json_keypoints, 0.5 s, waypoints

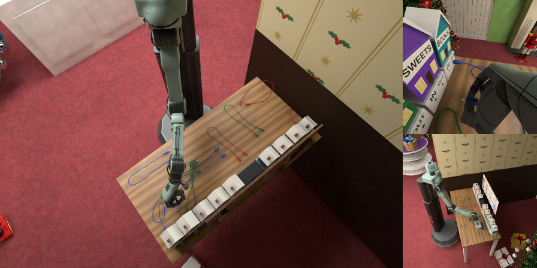R 736 0 43, 34 37 -87, 48 -86 -18, 1, tips 23 41 128, 26 68 131, 8 53 77, -13 51 69. Base. Camera 920 181 1485, -38 -3 -92, 1 100 -4
{"arm": {"points": [695.4, -43.9, 146.5, 731.2, 8.9, 44.4, 741.0, -8.7, 40.8], "thumb": [23.5, 40.9, 128.4], "index": [25.7, 67.6, 130.8], "middle": [7.8, 53.5, 76.8], "ring": [-13.4, 50.6, 68.9]}, "base": [0.0, 0.0, 0.000]}

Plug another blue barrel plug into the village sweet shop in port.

{"arm": {"points": [711.1, -30.0, 128.9, 744.3, 25.3, 27.2, 753.9, 8.2, 23.0], "thumb": [24.6, 58.1, 119.3], "index": [28.2, 51.1, 120.5], "middle": [7.8, 54.0, 76.3], "ring": [-13.4, 51.5, 67.1]}, "base": [0.1, 0.0, 0.000]}
